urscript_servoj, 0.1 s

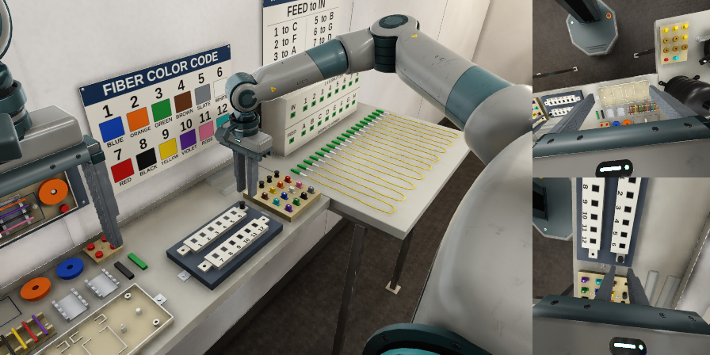R joints 100 38 -111 97 -84 74 -35, 634 -226 69, 0 0 -100, 100 2 0, 27. L joints 125 53 -98 122 119 -96 70, 453 261 316, 0 0 -100, 0 100 0, 128. Torso joints 750. Base. Camera 98 319 627, 54 -63 -56, -76 -65 0
servoj([1.7505, 0.6651, -1.9421, 1.6937, -1.4637, 1.2971, -0.6043]) # right
rq_move(202) # right
servoj([2.1839, 0.9238, -1.7037, 2.1358, 2.0710, -1.6761, 1.2157]) # left
rq_move(0) # left
set_torso([0.750])
set_base([0.000, 0.000, 0.0000])

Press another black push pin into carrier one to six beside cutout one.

servoj([1.7478, 0.7369, -1.9385, 1.6306, -1.4562, 1.3163, -0.7373]) # right
set_base([0.000, 0.000, 0.0002])
